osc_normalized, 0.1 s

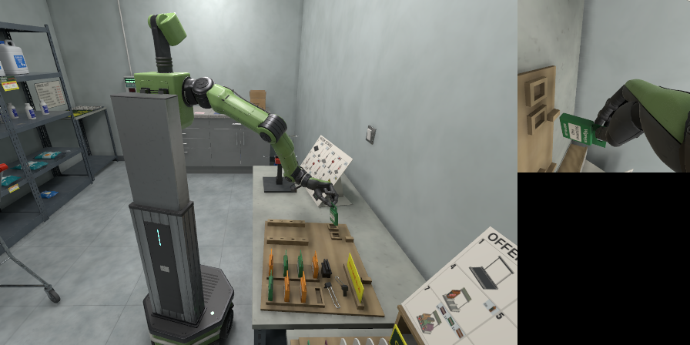R 23 -740 998, -77 -49 -40, 50 -86 9, 0, tips 15 40 124, 23 53 125, 6 52 125, -10 43 56. Base. Camera -981 -671 1579, 88 22 -42, 25 -97 1

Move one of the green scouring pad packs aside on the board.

[-0.020, 0.080, -0.067, 0.026, -0.018, -0.059, 1.00, 0.000, 0.000, 0.000, 0.000, 0.000, 0.000, 0.000, 0.000, 0.000, 0.000, 0.000, 0.000, 0.000, 0.000, 0.000]
